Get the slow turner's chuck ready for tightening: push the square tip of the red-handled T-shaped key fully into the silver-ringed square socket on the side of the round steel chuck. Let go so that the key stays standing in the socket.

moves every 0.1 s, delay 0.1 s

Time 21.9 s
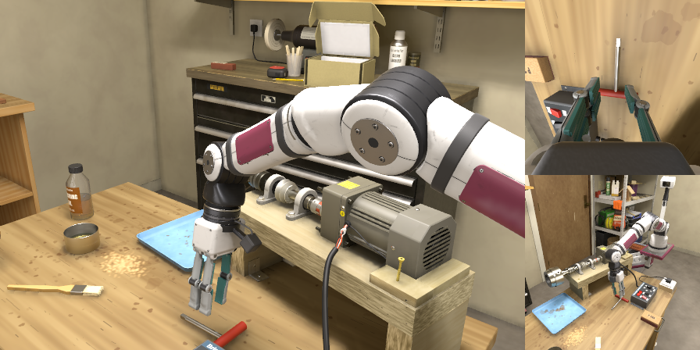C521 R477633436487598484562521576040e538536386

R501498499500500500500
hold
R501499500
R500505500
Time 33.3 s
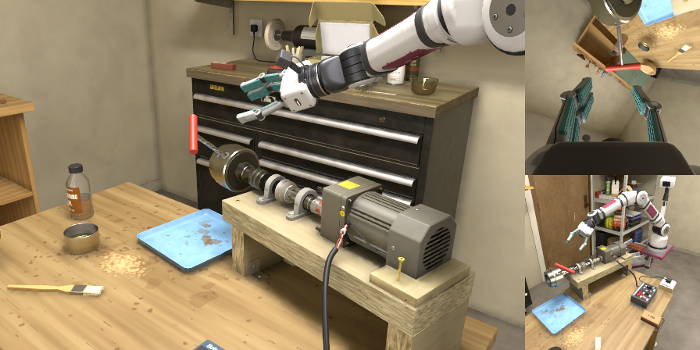C521 R492559499417538541484554417064e579506398

hold
hold
hold
hold
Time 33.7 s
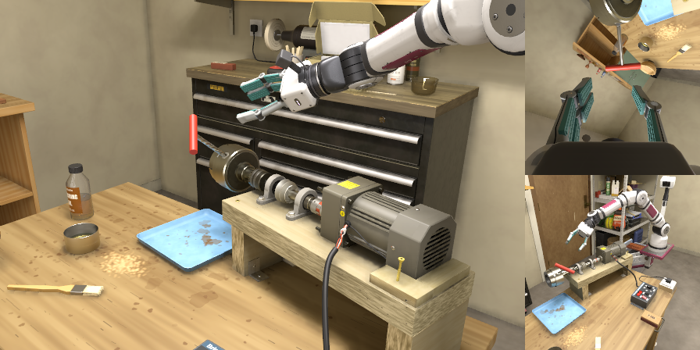C521 R492559499417538541484554417064e579506398

done
